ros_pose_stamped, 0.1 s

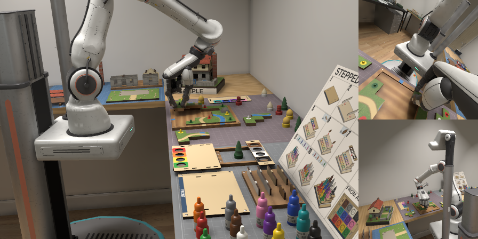R 374 152 55, 0 -3 -100, -99 -14 0, 1, tips 21 51 177, 22 83 178, 9 63 92, -14 60 81, -31 58 74. Base. Camera 542 -1332 464, -11 95 -30, 99 10 -5
pose: {position: {x: 0.3740, y: 0.1523, z: 0.0554}, orientation: {x: 0.756, y: -0.655, z: 0.009, w: 0.010}}
gripper: {position: 0.0010}
thumb: {thumb_x: 0.0210, thumb_y: 0.0511, thumb_z: 0.1769}
index: {index_x: 0.0224, index_y: 0.0834, index_z: 0.1781}
middle: {middle_x: 0.0093, middle_y: 0.0634, middle_z: 0.0917}
ring: {ring_x: -0.0140, ring_y: 0.0605, ring_z: 0.0811}
little: {little_x: -0.0308, little_y: 0.0584, little_z: 0.0739}
base: {forward: 0.0000, left: 0.0000, turn_left: 0.000}

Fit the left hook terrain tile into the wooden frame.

pose: {position: {x: 0.3742, y: 0.1523, z: 0.0522}, orientation: {x: 0.757, y: -0.653, z: 0.008, w: 0.007}}
gripper: {position: 0.0000}
thumb: {thumb_x: 0.0221, thumb_y: 0.0580, thumb_z: 0.1751}
index: {index_x: 0.0237, index_y: 0.0772, index_z: 0.1762}
middle: {middle_x: 0.0091, middle_y: 0.0627, middle_z: 0.0921}
ring: {ring_x: -0.0144, ring_y: 0.0600, ring_z: 0.0812}
little: {little_x: -0.0303, little_y: 0.0584, little_z: 0.0744}
